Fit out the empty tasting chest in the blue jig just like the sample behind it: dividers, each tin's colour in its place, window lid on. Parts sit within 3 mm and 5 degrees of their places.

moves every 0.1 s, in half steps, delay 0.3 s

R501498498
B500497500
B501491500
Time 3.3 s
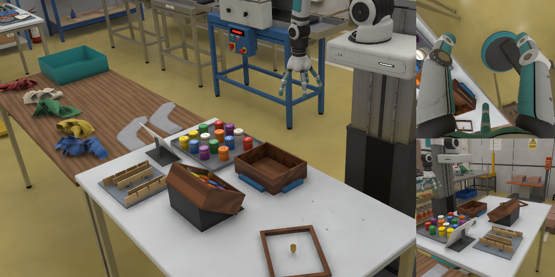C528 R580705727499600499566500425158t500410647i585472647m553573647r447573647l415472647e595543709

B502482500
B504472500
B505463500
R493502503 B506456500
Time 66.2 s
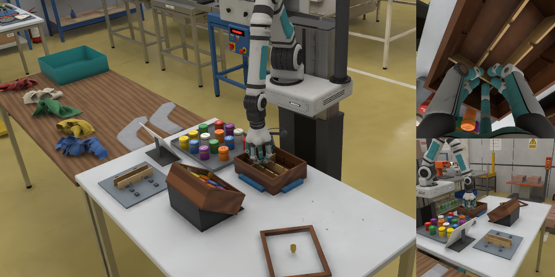C528 R530746656505600500405505470024t500480646i519494647m512516646r488517646l480493647e547591692

R435456498m498496498r500501500
R410480499
R398496499502500501500
R397498498501498503500
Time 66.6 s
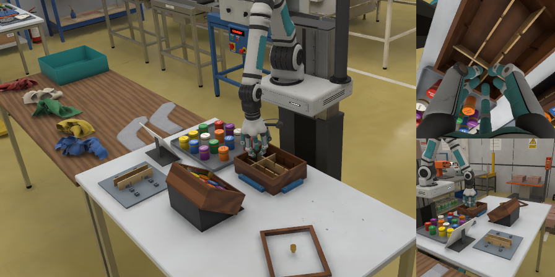C528 R525735655505600500405505470028t500478647i520494647m513520648r488517646l481493647e550587701

R398498496
R398498499
R398500499501500503500
R398500499
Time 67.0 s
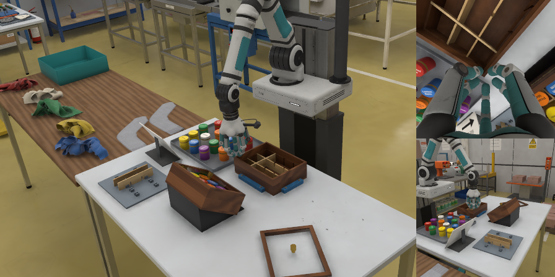C528 R503734654505600500405505469027t500479647i520494647m512517646r488517646l481493647e541589700

R398498499500498504500
R398498499
R400498497
R400498497
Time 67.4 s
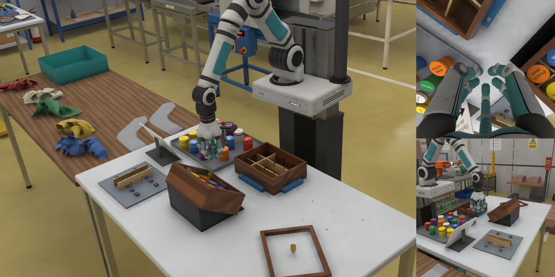C528 R481734653504600500405504469027t500479647i520494647m512517646r488517646l481493647e531595698

R398498499501498503500
R398498499
R400498497
R400500497498500503500
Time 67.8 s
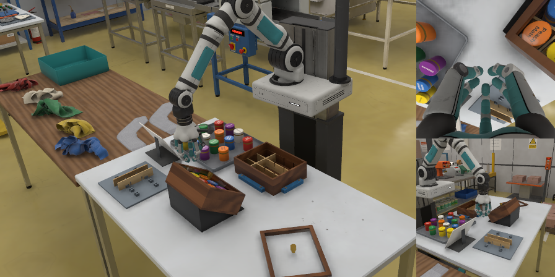C528 R459734652503600500405503468027t500479647i520494647m512517646r488517646l481493647e520602696

R398500499
R398498499501498503500
R400502497501498503500
R402508497
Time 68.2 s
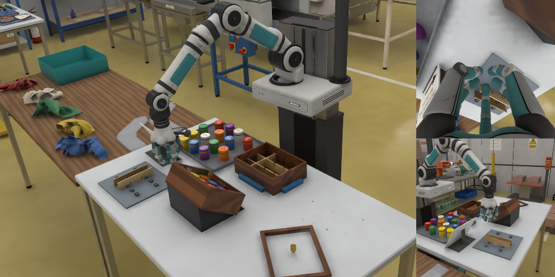C528 R437734651502600500405502468027t500479647i520494647m512517646r488517646l481493647e509612695

R413518499
R427526499
R448528500
R468524501500498504500
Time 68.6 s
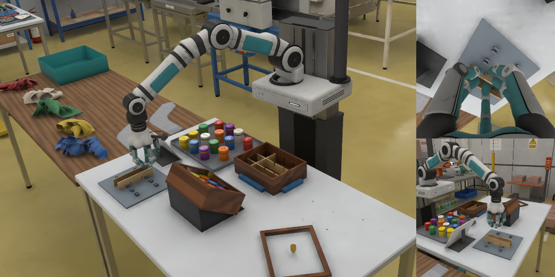C528 R415736650502600500406502467027t500479647i520494647m512517646r488517646l481493647e498628693

R486512500
R497500501499500502500
hold
hold
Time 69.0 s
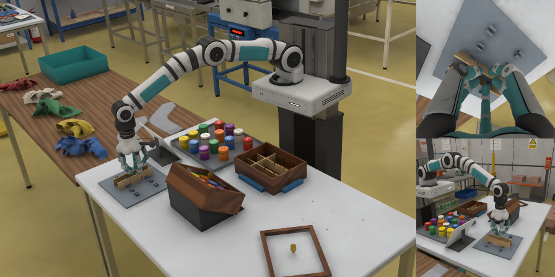C528 R405742650500600500406500466027t500479647i520494647m512517646r488517646l481493647e491643692

hold
hold
hold
R504498500
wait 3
